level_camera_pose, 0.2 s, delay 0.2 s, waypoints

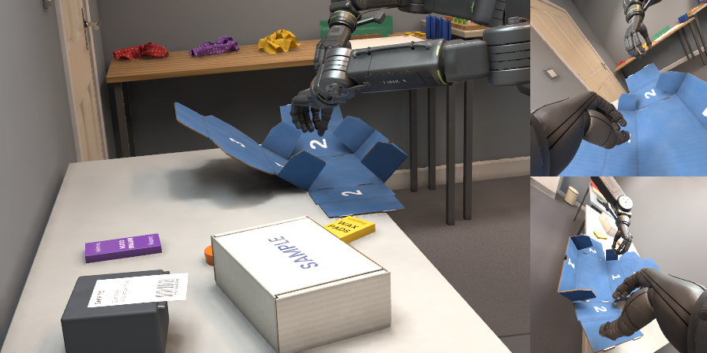R 145 305 1727, -4 99 -10, -47 -11 -88, 44, tips 13 5 105, 18 57 106, 4 66 106, -11 63 102, -23 66 92. L 79 356 1472, -3 93 36, 44 34 -83, 7, tips 13 -29 105, 18 -49 106, 3 -49 105, -11 -49 103, -23 -52 92. Base. Camera 1270, -2 29 96, 100 7 0
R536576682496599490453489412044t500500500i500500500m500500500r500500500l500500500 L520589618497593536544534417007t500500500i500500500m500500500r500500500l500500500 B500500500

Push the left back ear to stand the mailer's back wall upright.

R522578663496600491451490413018t500516500i500492500m500484500r500488500l500488500 L515588612504583555557544430007r500499500
